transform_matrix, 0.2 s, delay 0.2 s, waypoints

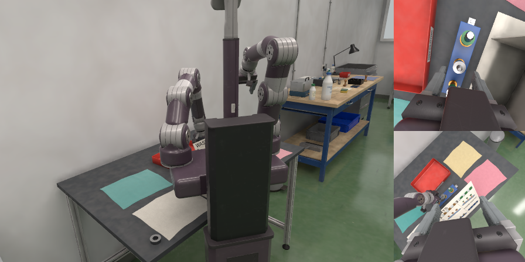R 350 -190 468, 54 1 -84, 0 -100 -1, 94. L 445 -16 115, 15 -16 -98, -75 -66 0, 63. Base. Camera -941 287 761, 92 -17 -34, -20 -98 -4
right matrix: 0.843 -0.001 0.538 0.350 -0.004 -1.000 0.005 -0.190 0.538 -0.007 -0.843 0.468; gripper: 0.094
left matrix: 0.643 -0.751 0.148 0.445 -0.733 -0.660 -0.164 -0.016 0.221 -0.003 -0.975 0.115; gripper: 0.063
base: 0.000 0.000 0.000

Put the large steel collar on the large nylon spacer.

right matrix: 0.843 -0.001 0.538 0.350 -0.004 -1.000 0.004 -0.189 0.538 -0.005 -0.843 0.468
left matrix: 0.788 -0.591 0.172 0.412 -0.581 -0.807 -0.107 0.033 0.202 -0.016 -0.979 0.120
base: 0.001 0.000 -0.001
